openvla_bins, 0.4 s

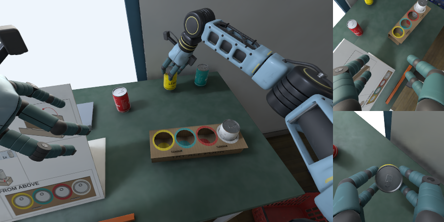R 19 -155 646, -33 41 85, 61 -59 53, 35, tips 19 -25 130, 19 26 131, -19 26 130, -19 -25 131. L -173 22 270, 34 31 89, 73 51 -46, 70, tips 19 42 131, 19 -44 131, -19 -44 131, -19 43 131. Base. Head -12 48. Camera 474, 0 -67 -74

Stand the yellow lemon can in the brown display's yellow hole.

125 136 71 128 99 99 48 128 126 129 128 129 129 128 129 128 128 127 129 128 128 128 128 128 128 159 128 128 128 128 128 128 128 128 128 128 128 128 128 128 128 128 128
